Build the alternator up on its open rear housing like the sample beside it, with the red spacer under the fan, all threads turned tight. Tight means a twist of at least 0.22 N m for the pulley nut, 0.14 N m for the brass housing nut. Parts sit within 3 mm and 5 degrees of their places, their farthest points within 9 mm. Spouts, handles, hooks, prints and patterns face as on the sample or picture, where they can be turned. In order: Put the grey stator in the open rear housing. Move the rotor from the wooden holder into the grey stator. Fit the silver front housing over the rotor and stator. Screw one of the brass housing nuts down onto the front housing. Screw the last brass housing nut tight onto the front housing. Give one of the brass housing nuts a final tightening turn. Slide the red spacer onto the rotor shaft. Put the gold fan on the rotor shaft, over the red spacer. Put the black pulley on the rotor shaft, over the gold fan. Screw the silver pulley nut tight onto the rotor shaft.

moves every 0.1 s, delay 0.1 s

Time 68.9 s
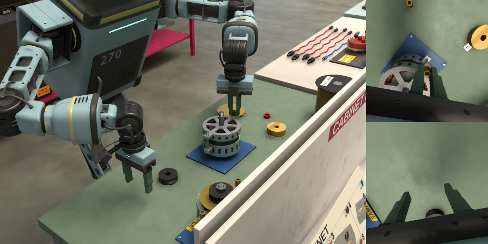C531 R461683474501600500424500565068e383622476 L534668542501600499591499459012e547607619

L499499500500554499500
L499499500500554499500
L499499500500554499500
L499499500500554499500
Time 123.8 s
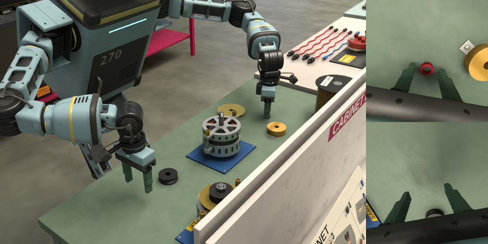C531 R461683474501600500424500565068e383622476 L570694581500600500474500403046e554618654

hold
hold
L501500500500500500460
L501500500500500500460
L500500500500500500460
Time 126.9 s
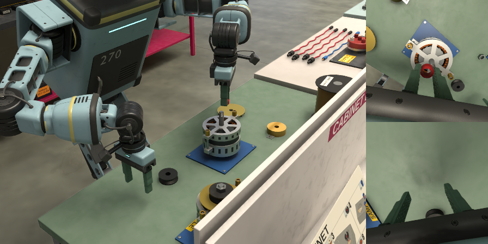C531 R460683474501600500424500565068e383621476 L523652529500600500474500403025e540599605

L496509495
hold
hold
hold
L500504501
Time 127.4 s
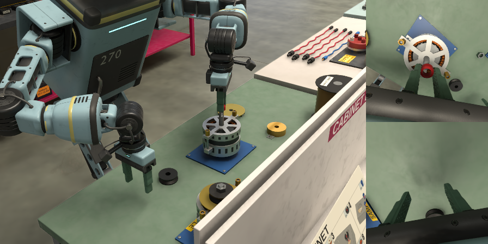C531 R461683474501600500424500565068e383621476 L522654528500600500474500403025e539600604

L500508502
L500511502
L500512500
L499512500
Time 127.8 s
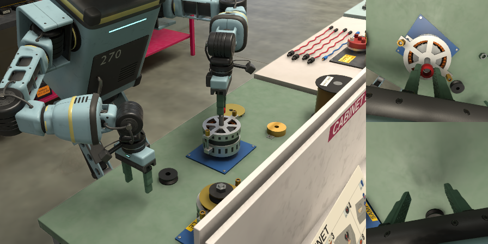C531 R461683474501600500424500565068e383622476 L522658528500600500474500403025e539602604

L500511500
L500506500500500499500
hold
hold
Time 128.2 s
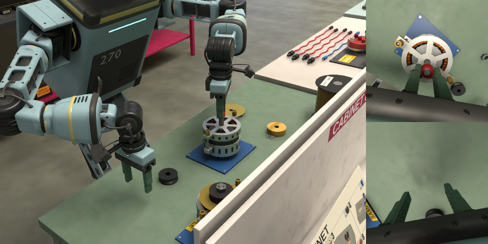C531 R460683474501600500424500565068e383621476 L522660528501600499474500403025e539603604

L501503500
L502501500
hold
L502501499
L502501499
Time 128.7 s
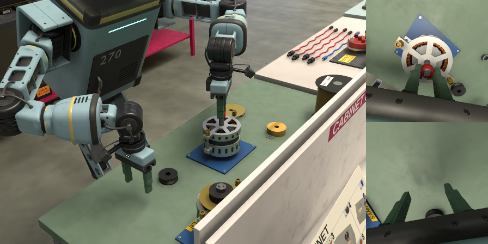C531 R461684474501600500424500565068e383622476 L522660528501600500474500403025e539603604

L501501500
L500502500
L499502501
hold
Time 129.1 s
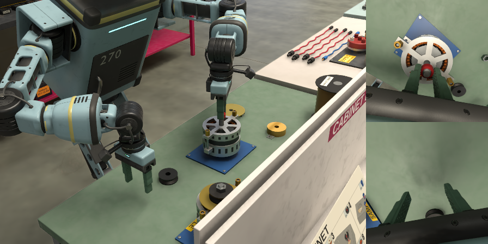C531 R461683474501600500424500565068e383622476 L522661528501600500474500403025e539604604

hold
hold
L499504500
L499508500
L500509500
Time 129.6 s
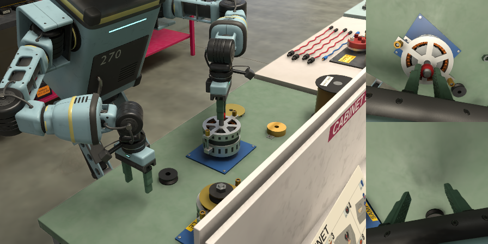C531 R461683474501600500424500565068e383621476 L522662528501600499474500403025e539605604

L500509500
L500509500
L500509500
L500509501
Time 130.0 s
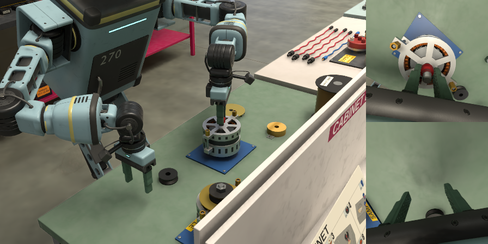C531 R461683474501600500424500565068e383621476 L522666528501600500474500403025e539607604

L499509501
L499506500
hold
L499502500
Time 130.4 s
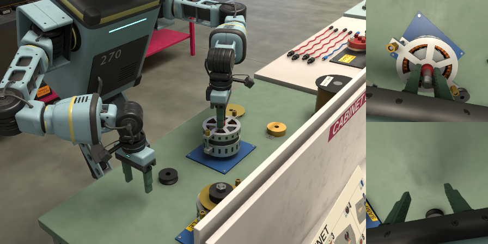C531 R461683474501600500424500565068e383621476 L522668528501600499474500403025e539608604

L500500501
hold
hold
L499500500
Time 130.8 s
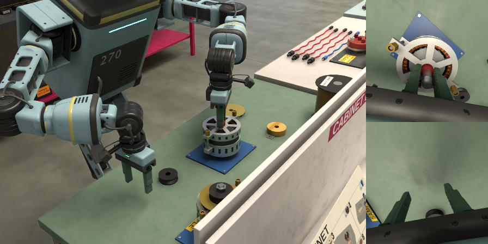C531 R461683474501600500424500565068e383622476 L522668528501600499474500403025e539607604

hold
L499500500501500500540
L500500501500500500540
L500500500500500500537
hold
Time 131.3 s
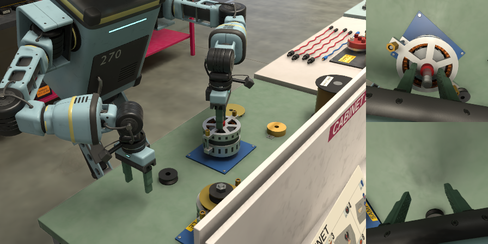C531 R461683474501600500424500565068e383621476 L522668529501600500474500403055e539607604

hold
hold
L500498500
L501490501
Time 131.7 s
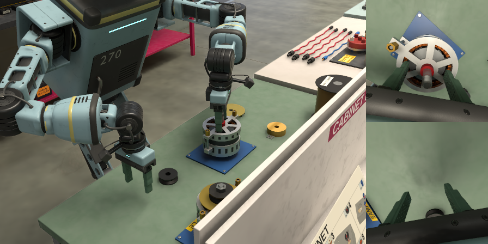C531 R461683474501600500424500565068e383622476 L522668528501600500474500403070e539607604

L501482501
L501477500
L501475500
L500474500
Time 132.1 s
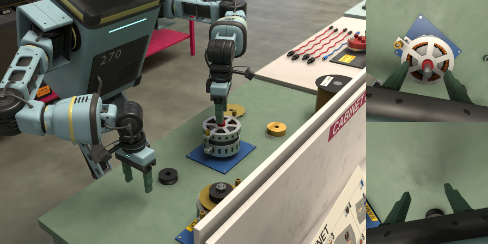C531 R461683474501600500424500565068e383621476 L522659529501600500474500403070e539603604

L500475501
L501477504
L503480510500499500500
L505489525500497500500e514492525
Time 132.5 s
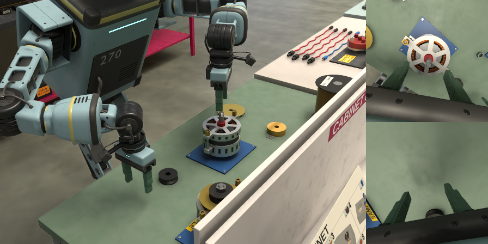C531 R461683474501600500424500565068e383621476 L523649531501600500475500403070e540598606

L508498539500496500500e520495538
L509505547500496501500
L509507548500496501500
L509511548500495500500
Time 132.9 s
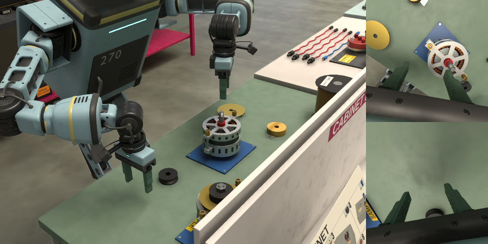C531 R461683474501600500424500565068e383622476 L527650550500600499481500402070e549597624

L509513548500495500500
L509516548501496500500
L509519546501496500500
L509523544501495500500e503508544
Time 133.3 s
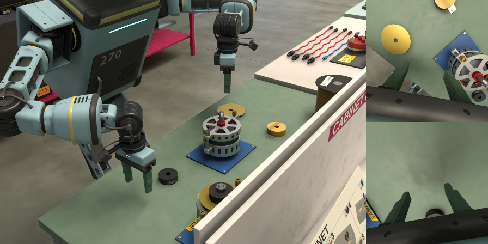C531 R461683474501600500424500565068e383622476 L532657570501600500488500401070e554601644

L509526543500495500500e500508543
L507529540500496500500
L506534536501496500500
L506538529501495500500
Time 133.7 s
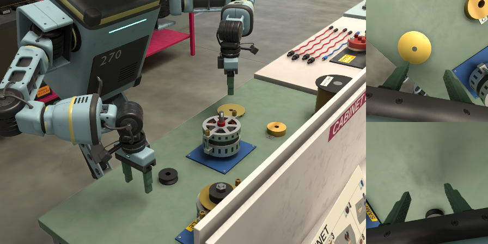C531 R461683474501600500424500565068e383622476 L536670587501600500494500400070e554606662

L504540522500496500500
L502534513500497500500
L501524505500498500500
L500513501
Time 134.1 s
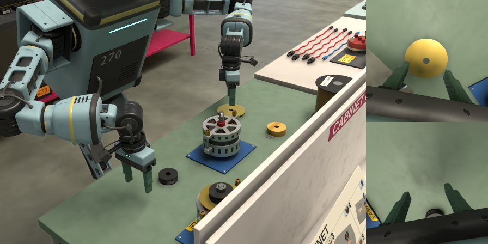C531 R461683474501600500424500565068e383622476 L537684594500600500500500400070e553613667

L500504500
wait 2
L500500500
hold
L500501500
hold
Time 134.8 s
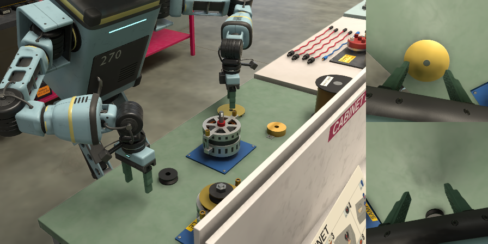C531 R461683474501600500424500565068e383622476 L537685594500600500500500400070e553613667

hold
hold
L500500500500499500540
hold
hold
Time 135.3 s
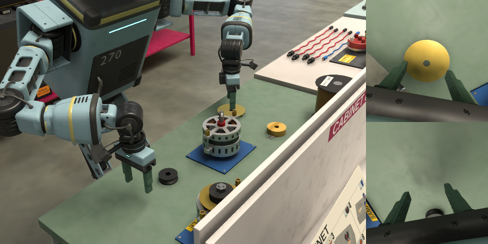C531 R461683474501600500424500565068e383622476 L537686594500600500501500400099e553613667

hold
hold
hold
L500505500
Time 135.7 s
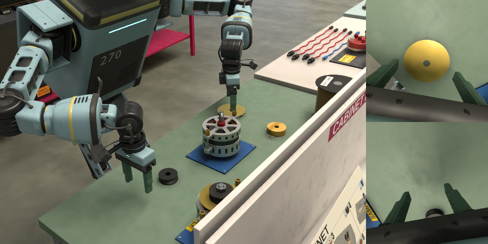C531 R461683474501600500424500565068e383622476 L537686594500600500501500400110e553613667

L499514500
L499521500
L500522501e500506495
L500516501
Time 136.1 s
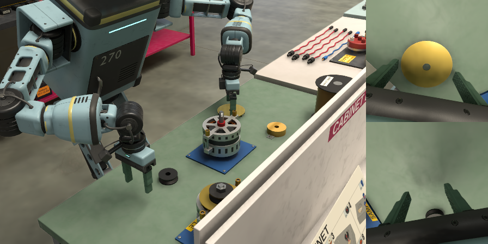C531 R461683474501600500424500565068e383622476 L537693594500600500501500400110e553616666

L500506500
L499501500
hold
hold
L500500500500501500460
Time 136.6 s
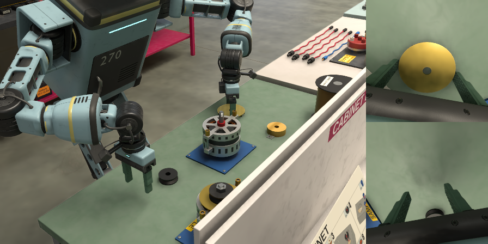C531 R461683474501600500424500565068e383622476 L537695594500600500501500400110e553616666

L500500500500500500460
L500500500500500500460
L500500500500500500490
L500499500500500500490
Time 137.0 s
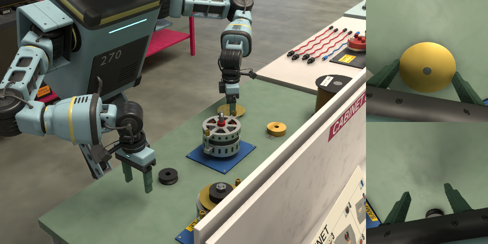C531 R461683474501600500424500565068e383622476 L537695594500600500500500400102e553616666

L500498500500500500490
L500494499
L500486499
L500475496500499500500
L499464492
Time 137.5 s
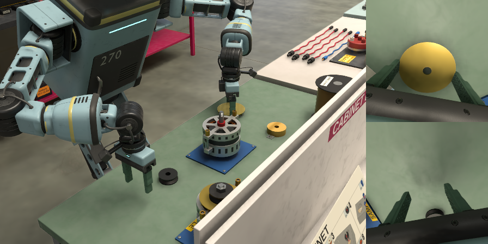C531 R461683474501600500424500565068e383622476 L537691593500600500500500400102e553614666

L497458485500498500500
L496457477
L495460471500498500500
L494464466e504483468
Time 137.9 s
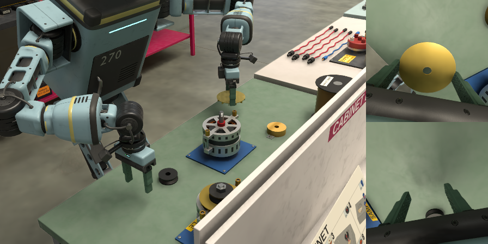C531 R461683474501600500424500565068e383622476 L535673586500600500503500400102e555608659

L492468463500499500500e502483462
L492471460500498500500e500486459
L492474458e498488459
L492477456500499501500e495489458
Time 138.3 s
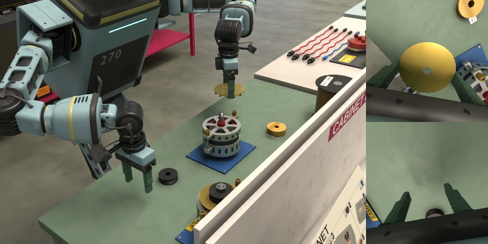C531 R461684474500600500424500565068e383622476 L531660570500600500506500400102e554601641

L491479455499498500500
L491483454499498500500
L491486454500498500500
L491488453
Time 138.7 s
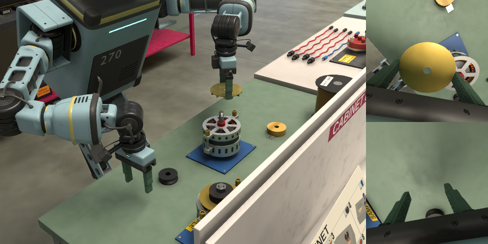C531 R461683474500600500424500565068e383622476 L526650548500600500508500400102e549598622

L490494454500499500500
L491501456499498500500
L494509467
L498516484
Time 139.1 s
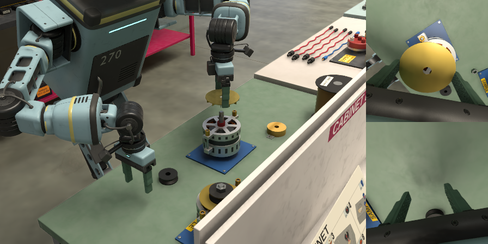C531 R461683474501600500424500565068e383622476 L522650531500600500510500401102e539598605

L500516497
L501509501500500500500
hold
L500499500
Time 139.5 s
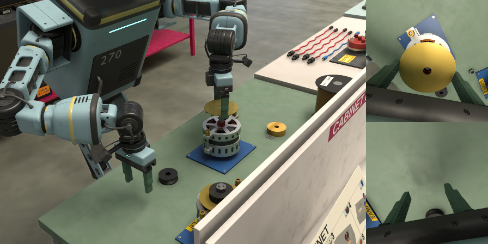C531 R461683474501600500424500565068e383622476 L522655529500600500511500401102e539601604

hold
L500501500
L501505500500500499500
L501508499
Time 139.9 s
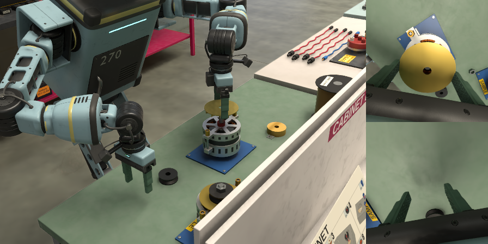C531 R461683474501600500424500565068e383622476 L522655528500600500510500401102e539601604

L500510499
L499510500
L500510501
L500510500
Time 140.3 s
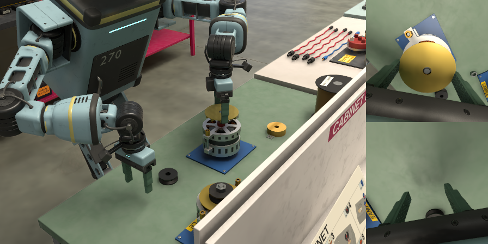C531 R461683474501600500424500565068e383622476 L522660528501600500510500401102e539603604

L500510500
L500507500
L500503500
hold
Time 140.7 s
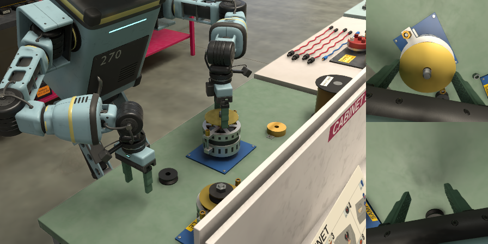C531 R461683474501600500424500565068e383622476 L522663528501600500510500401102e539605604

hold
L500503500
L500506500
L500508500
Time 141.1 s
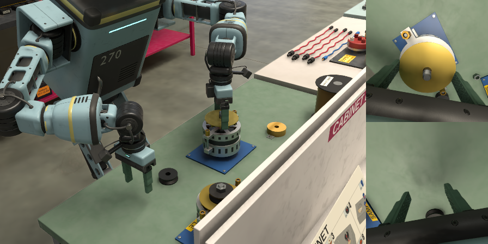C531 R461683474501600500424500565068e383622476 L522665528501600500511500401102e539606604

L500507500
L500507500
L500507500
L500505501
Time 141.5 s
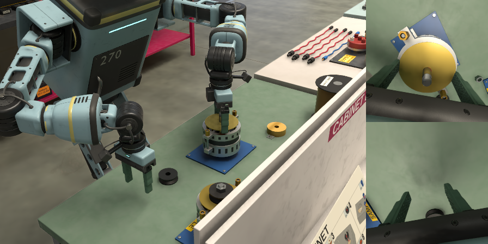C531 R461683474501600500424500565068e383622476 L522667528501600500511500401102e539607604

hold
L500504501
L500502501
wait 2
R500500500500500500511 L500503500501500500510
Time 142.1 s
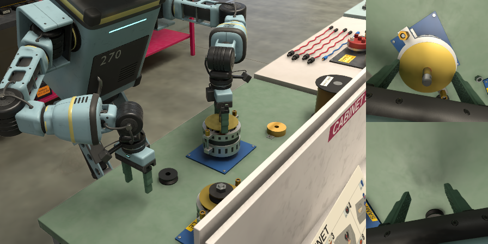C531 R461683474501600500424500565068e383622476 L522667528501600500510500401102e539607604

hold
L499502500500500500500
hold
R501496501 L500494501
